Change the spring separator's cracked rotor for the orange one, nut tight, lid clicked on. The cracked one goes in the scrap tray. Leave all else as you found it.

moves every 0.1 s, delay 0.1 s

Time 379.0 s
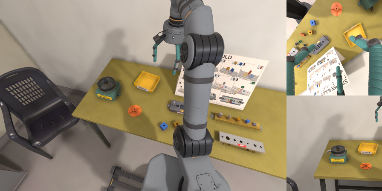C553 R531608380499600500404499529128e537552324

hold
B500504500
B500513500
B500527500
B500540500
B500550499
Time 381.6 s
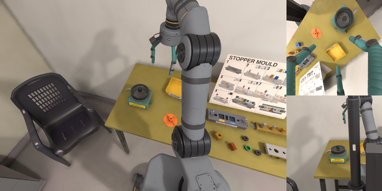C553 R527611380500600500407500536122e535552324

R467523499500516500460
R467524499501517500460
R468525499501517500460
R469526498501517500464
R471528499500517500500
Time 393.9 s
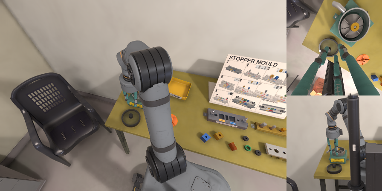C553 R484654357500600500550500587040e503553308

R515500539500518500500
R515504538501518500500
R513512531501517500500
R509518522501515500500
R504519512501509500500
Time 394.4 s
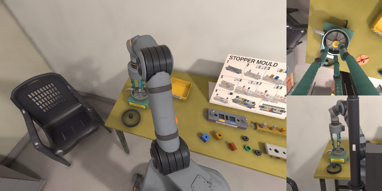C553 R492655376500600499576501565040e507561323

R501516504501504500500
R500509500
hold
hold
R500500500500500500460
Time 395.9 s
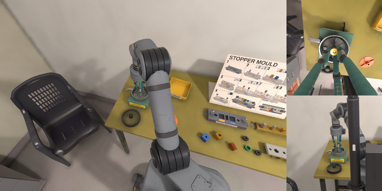C553 R493662379500600500581500558026e507565327

R500500500500480500500
R500499500500465500500
R500499500500451500500
R500499500500445500500
R500499500500444500500
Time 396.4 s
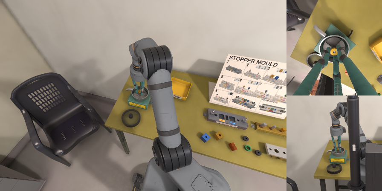C553 R493662379500600500534500594026e508564327

R500499500500445500500
R500499500500445500500
R500499500500444500500
R500499500500444500500
R500499500500444500500
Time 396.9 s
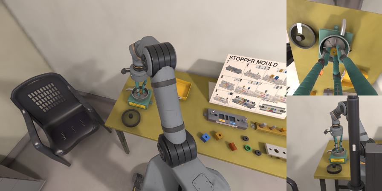C553 R493662379500600500436500577026e510562329

R500499501500444500500
R500499501500445500500
R500499501500445500500
R500499501500444500500e501500501
R500499501500444500500
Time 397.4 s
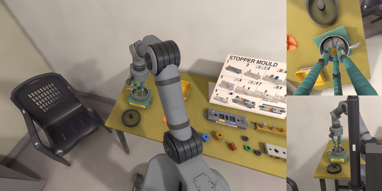C553 R493662379500600500401500483026e513562330

R500499501500444499500
R500499501500444500500
R500499501500445500500
R500499501500445500500
R500499501500444500500
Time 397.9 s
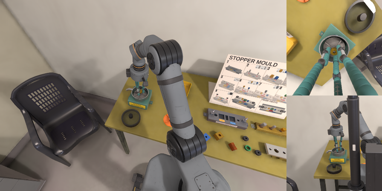C553 R494662379500600500465500406026e515562331

R500499501500444500500
R500499501500444500500
R500499501500444500500
R500499501500445500500
R500499501500449500500
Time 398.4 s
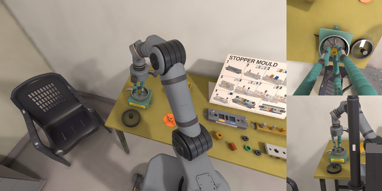C553 R494662379500600500564500423026e517563332

R500499501500467500500
hold
hold
hold
R500500501500504500510
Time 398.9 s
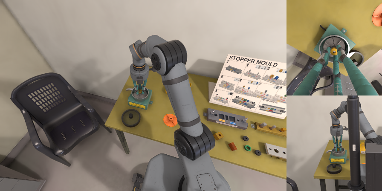C553 R494662379500600500589500454026e518563332

R500500501500511500507
R500499501500529500500
R500500500500546500500
R499500499500554500500
R499500499500556500500
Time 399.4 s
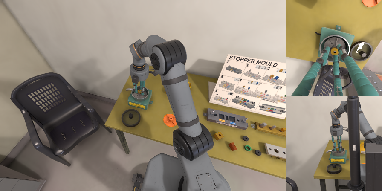C553 R493661379500600500555500417033e518563332

R500500500500556500500
R501500500500556500500
R500499500500556500500e492498497
R500499500500556500500
R499500499500555500500
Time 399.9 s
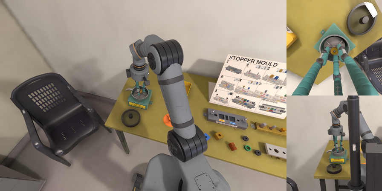C553 R493661380499600500455500411033e515562331

R501500500500555499500
R501500500500556500500
R500500500500556500500
R499499500500555500500
R500499500500555500500
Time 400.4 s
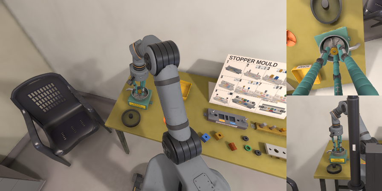C553 R494661379500600500400500494033e513562330

R500500500500556500500
R500500500500556500500
R500500500500556499500
R500500500500555499500
R500500500501555500500
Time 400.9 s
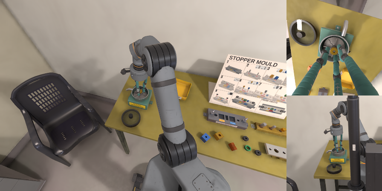C553 R493661379500600500445500583033e510563329

R500499500501556500500
R500499499500556500500
R500500500500556500500
R500500501500555500500
R500500500500550500467
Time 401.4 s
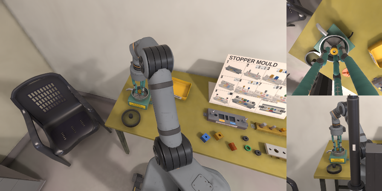C553 R493661379499600500545500589033e509563328

R500500499500524499500
R500500500500493499500
R500500500500466500500
R500500500500451500500
R500500500500445500500
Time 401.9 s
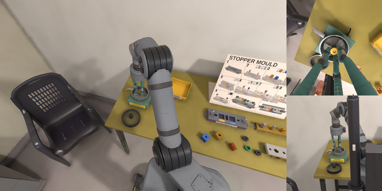C553 R493661379500600500545500590027e508564327

R500500500500444500500
R500500500500444500500e502499501
R500500500500444500500
R500500500500445500500
R500500501499445500500
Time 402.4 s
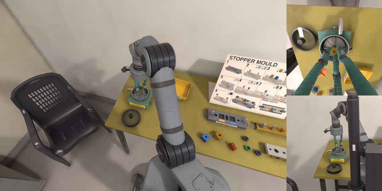C553 R494661379500600500445500583026e510562328

R500500501500444500500
R500500501500444500500
R500500501500444500500
R500500501500444500500
R500500501500445500500
